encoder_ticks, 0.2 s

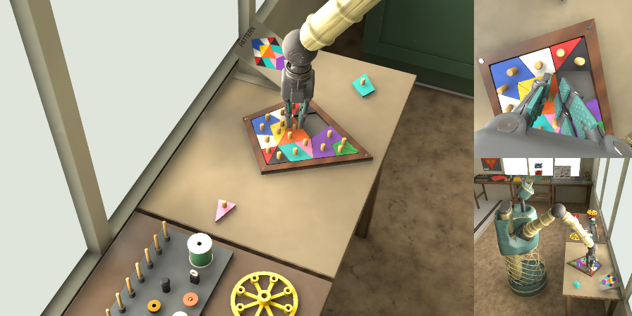R joints 145 26 -9 105 -25 -37 79, 682 -484 38, 0 0 -100, -99 -15 0, 18. Torso joints 479. Base. Camera 523 787 1281, 16 -65 -74, -97 -23 -2
3695,2345,1941,3248,1758,1632,2944,18,479,0,0,2048

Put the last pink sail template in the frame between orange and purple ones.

3713,2343,1942,3247,1760,1613,2945,18,478,0,0,2048
